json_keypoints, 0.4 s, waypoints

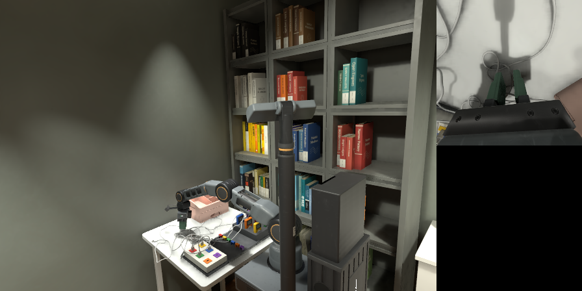R 686 113 43, 7 9 -99, 73 -69 0, 18. Base. Camera -495 832 762, 74 -65 -18, -67 -74 -6
{"arm": {"points": [677.5, 102.8, 162.2, 672.5, 126.2, 43.1, 700.5, 99.8, 42.9]}, "base": [0.0, 0.0, 0.000]}

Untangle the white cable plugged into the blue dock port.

{"arm": {"points": [672.0, 96.1, 142.5, 672.1, 124.9, 24.4, 700.1, 98.6, 24.3]}}
